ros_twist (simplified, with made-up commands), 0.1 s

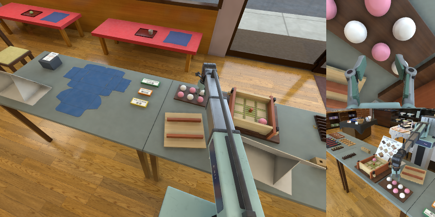R 813 190 68, 0 0 -100, 69 -72 0, 60. Base. Camera 25 195 886, 57 20 -79, 33 -94 0

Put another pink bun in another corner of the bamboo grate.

twist: {linear: {x: 0.000, y: 0.000, z: -0.100}, angular: {x: 0.00, y: 0.00, z: 0.04}}
gripper: {position: 0.060}
cmd_vel: {linear: {x: 0.000, y: 0.000}, angular: {z: 0.00}}
